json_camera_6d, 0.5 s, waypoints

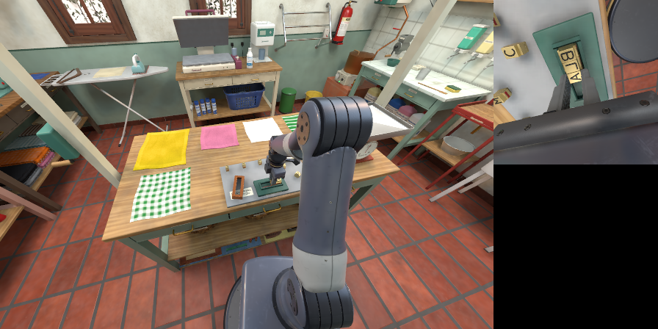R 124 74 787, 0 66 75, 25 73 -64, 19. Base. Camera 699, 0 -67 -74
{"arm": {"position": [0.124, 0.074, 0.787], "rotation": [0.969, -0.184, 0.168, 0.249, 0.726, -0.641], "gripper": 0.019}, "base": [0.000, 0.000, 0.000]}

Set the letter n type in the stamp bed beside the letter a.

{"arm": {"position": [0.126, 0.071, 0.785], "rotation": [0.969, -0.184, 0.168, 0.249, 0.726, -0.641], "gripper": 0.035}, "base": [0.000, 0.000, 0.000]}
